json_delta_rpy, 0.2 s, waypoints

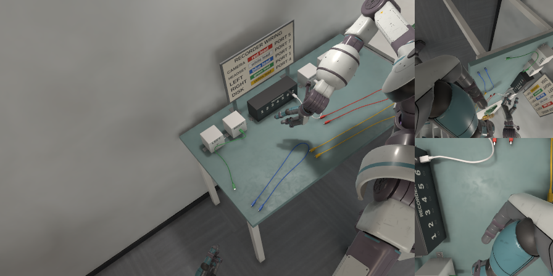R 538 -279 145, 89 17 -42, -37 -28 -89, 21, tips 21 30 154, 22 88 157, 8 55 93. L 538 433 215, -4 -91 41, -3 41 91, 11, tips 21 -36 153, 23 -80 155, 9 -54 93. Base. Camera 108 778 1560, 40 -47 -79, -88 -44 -19

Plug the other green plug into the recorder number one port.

{"right": {"rotation": {"roll": 0.1, "pitch": -0.1, "yaw": 0.0}, "grip": 0.61, "thumb": {"thumb_x": 1.0, "thumb_y": -37.0, "thumb_z": 0.0}, "index": {"index_x": -1.0, "index_y": 40.0, "index_z": -3.0}, "middle": {"middle_x": -0.3, "middle_y": -0.8, "middle_z": -0.4}}, "left": {"position": {"x": -0.2, "y": 0.3, "z": 0.1}, "thumb": {"thumb_x": 0.4, "thumb_y": -0.5, "thumb_z": -0.1}, "middle": {"middle_x": 0.0, "middle_y": 0.1, "middle_z": -0.3}}}
